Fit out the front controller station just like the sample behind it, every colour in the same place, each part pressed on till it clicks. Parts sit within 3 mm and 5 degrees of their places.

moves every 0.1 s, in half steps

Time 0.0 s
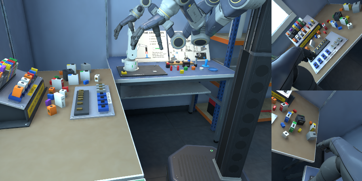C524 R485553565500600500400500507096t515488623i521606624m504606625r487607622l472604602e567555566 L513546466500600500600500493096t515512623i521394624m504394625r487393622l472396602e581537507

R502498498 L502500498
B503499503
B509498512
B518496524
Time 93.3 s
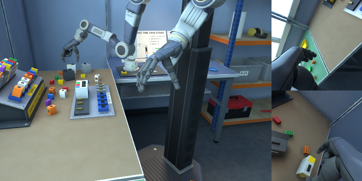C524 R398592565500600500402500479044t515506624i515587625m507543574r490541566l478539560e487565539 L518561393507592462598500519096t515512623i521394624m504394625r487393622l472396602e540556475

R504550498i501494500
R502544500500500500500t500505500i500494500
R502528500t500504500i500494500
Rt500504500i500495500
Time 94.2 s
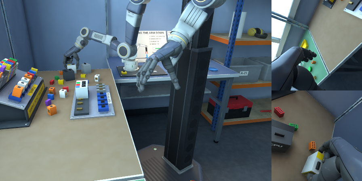C524 R398602565500600500402500479031t515514624i515577625m507543572r490541564l479540558e489566538 L518561393507592462598500519096t515512623i521394624m504394625r487393622l472396602e540556475

R506436488t503538489i504463488m500500497r500500497l501500497
R515420466m500500497r500500497
R525420441m500500497l500500498
R532432423m500500497r500500497l500500498
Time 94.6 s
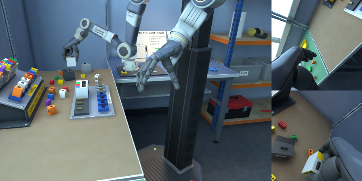C524 R401586558500600500402500479030t515515624i513577625m507543569r490541561l479540555e490566537 L518561393507592462598500519096t515512623i521394624m504394625r487393622l472396602e540556475

R536448409
R540464401m500500497r500501497l500501498
R542476401
R540482399t502537489m500500497r500501498l500501498
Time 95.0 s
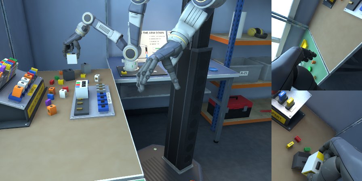C524 R409578537500600500402500480030t515515624i513577625m507543565r490541558l479540553e498568532 L518561393507592462598500519096t515512623i521394624m504394625r487393622l472396602e540556475

R540488397
R542492397
R542494399m500502499r500501499l500501499
R542496399
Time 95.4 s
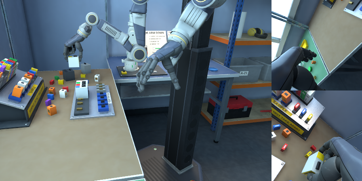C524 R418576514500600500402500480031t515515624i513577625m507544563r490542557l478541551e506568531 L518561393507592462598500519096t515512623i521394624m504394625r487393622l472396602e540556475

R542500397
R540500397
R540500399
R540498399
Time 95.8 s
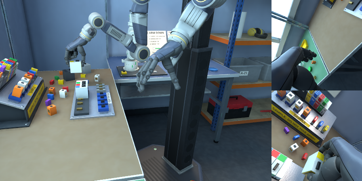C524 R427576491500600500402500479031t515515624i513577625m507545563r490542556l478542551e506568533 L518561392507592462598500519096t515512623i521394624m504394625r487393622l472396602e540556475

R542498397
R542498397498502500500
R540500399
R538502405e439492473
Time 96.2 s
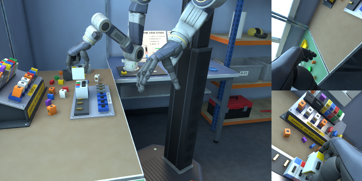C524 R436576468500600500402500480031t515515624i513577625m507545563r490542556l478542551e497567529 L518561392507592462598500519096t515512623i521394624m504394625r487393622l472396602e540556475

R534510419
R519534454t501537489i506463488r499501500
R508558486
R504562502
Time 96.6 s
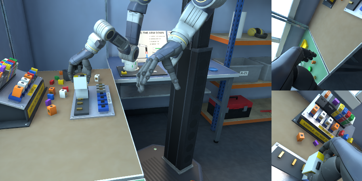C524 R440583457500600500402500481031t514515624i513577625m507545563r490543556l478542551e493567528 L518562392507592462598500519096t515512623i521394624m504394625r487393622l472396602e540557475

R502554504
R500536504
R500520506500500500500
R500508506
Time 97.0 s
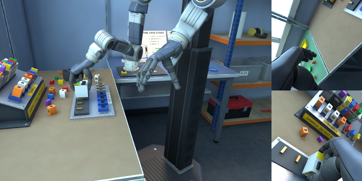C524 R440592457500600500402500480031t513515624i513577625m507545563r490543556l478542551e498568530 L518561392507592462598500519096t515512623i521394624m504394625r487393622l472396602e540557475

hold
hold
hold
R500504502498500500500
